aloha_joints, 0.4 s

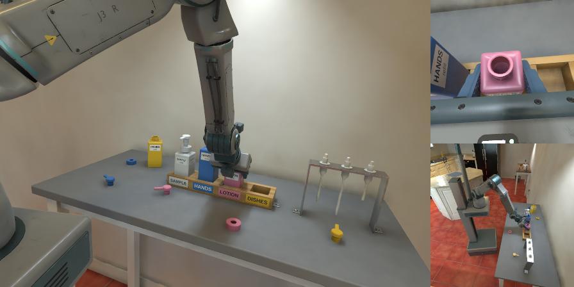R joints 54 49 16 109 148 24 2, 586 -359 76, 74 -20 -64, -26 -97 0, 53. Torso joints 570. Base. Camera -173 -338 367, 96 7 -26, 9 -99 8
[0.939, 0.859, 0.281, 1.902, 2.582, 0.421, 0.036, 0.49, 0.570, 0.000, 0.000, 0.000]

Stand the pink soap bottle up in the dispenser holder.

[0.918, 0.912, 0.258, 1.882, 2.603, 0.454, 0.010, 0.40, 0.569, 0.000, 0.000, 0.000]
